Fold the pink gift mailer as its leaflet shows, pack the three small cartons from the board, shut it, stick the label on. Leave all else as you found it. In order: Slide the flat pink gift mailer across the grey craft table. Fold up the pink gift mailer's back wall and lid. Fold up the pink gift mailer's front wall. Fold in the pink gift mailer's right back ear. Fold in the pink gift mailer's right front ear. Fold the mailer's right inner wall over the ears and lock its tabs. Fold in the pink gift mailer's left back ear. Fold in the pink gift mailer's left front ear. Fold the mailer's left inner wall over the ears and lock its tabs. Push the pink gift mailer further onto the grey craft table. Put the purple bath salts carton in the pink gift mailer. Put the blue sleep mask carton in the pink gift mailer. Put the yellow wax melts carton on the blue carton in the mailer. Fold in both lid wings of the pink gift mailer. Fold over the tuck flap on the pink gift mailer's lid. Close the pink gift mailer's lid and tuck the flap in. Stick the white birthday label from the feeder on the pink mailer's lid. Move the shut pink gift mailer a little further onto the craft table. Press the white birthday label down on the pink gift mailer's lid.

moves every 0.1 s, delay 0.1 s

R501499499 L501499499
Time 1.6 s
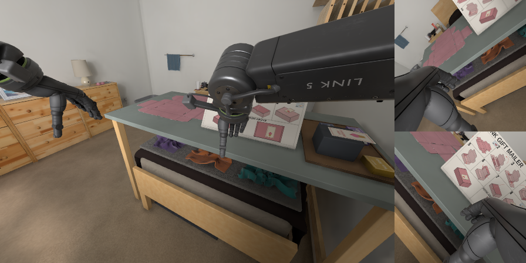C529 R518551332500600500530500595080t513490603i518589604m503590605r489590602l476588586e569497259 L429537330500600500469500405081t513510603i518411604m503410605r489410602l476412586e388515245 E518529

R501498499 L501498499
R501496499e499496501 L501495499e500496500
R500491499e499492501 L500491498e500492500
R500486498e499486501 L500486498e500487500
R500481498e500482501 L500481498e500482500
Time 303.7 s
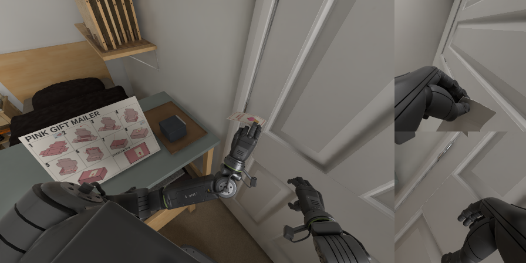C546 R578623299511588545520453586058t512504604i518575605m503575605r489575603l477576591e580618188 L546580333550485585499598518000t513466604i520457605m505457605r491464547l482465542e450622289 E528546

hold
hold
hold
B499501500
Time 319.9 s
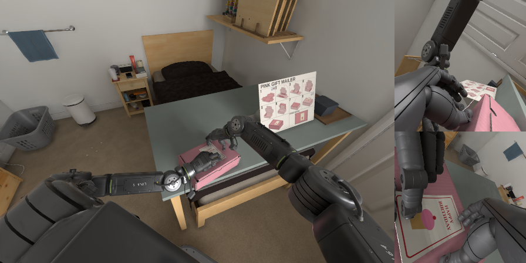C546 R522637360509599507410505544060t513503605i518575605m503575605r489575603l477576591e565578280 L520633336567557548447582477021t513477604i520444606m505443605r491467556l482467550e410602294 E528546

hold
R502503499 L502502498t508516501
R502504499i500498499 L502500498
R502505499t500503499 L502498498t508516501
Ri500498500 L501497499t507516501
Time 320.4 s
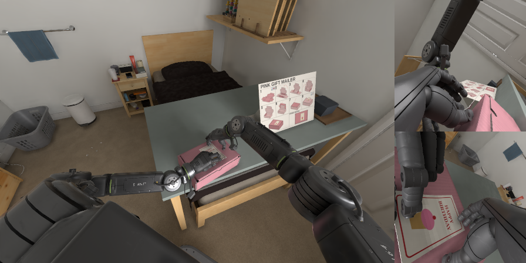C546 R522637360509599507410505544058t511505605i518575605m503575605r489575603l477576591e565578280 L520632336567557548447582477021t513477605i520444606m505443605r491467556l482467550e409602294 E528546

L501497497500500500500
L501498492
Rt501501501 L500499488t503512500
Rt502501501 L500500486t502510500
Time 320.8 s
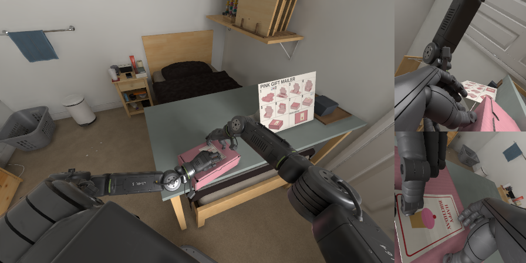C546 R522637360509599507410505544056t511506604i518575605m503575605r489575603l477576591e565578281 L520631335567557548447582477026t516482605i520444606m505443605r491467556l482467550e409602294 E528546

Rt502500501 L500500485t501509500
L500500485t500508500
Rt503500501 L500500484t500507500
Ri500499501 L500500484t500505500
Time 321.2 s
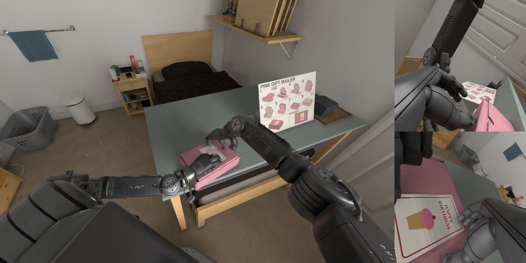C546 R522637360509599507410505544056t511505604i518574605m503575605r489575603l477576591e565578281 L520631330567557548447582477028t516484605i520444606m505443605r491467556l482467550e408602291 E528546

L500500487t499503501
Rt504499500 Lt498498500
Lt497492500
Rt504498500 Lt498491499
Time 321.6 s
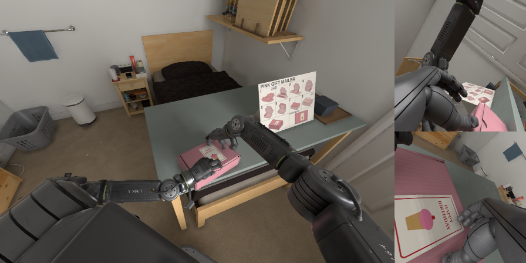C546 R522637360509599507410505544056t511506605i518574606m503575605r489575603l477576591e565578281 L519631326567557548447582477032t515488605i520444606m505443605r491467556l482467550e407602290 E528546

R501505498 Lt499493499
Rt504498500i499500500
Rt505498500
Rt505498500
hold
